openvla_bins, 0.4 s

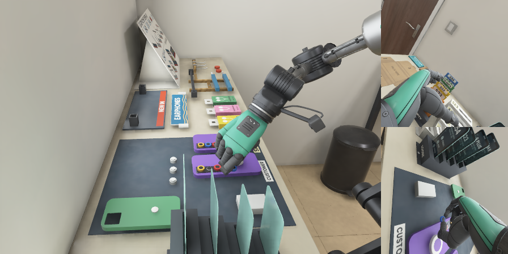R 92 95 623, -23 70 68, -66 40 -64, 4, tips 18 33 106, 18 60 107, 7 43 68, -9 41 60, -21 40 54. L 201 189 51, -78 -7 62, 59 -39 71, 96, tips 15 12 123, 21 -106 124, 4 -106 125, -13 -107 122, -28 -104 102. Base. Camera 431, -1 -86 -51

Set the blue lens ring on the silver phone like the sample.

96 121 144 126 63 89 0 128 129 128 129 126 128 128 129 126 127 129 127 128 129 127 128 128 128 128 128 128 255 128 128 128 128 128 128 128 128 128 128 128 128 128 128 128 128 128 128
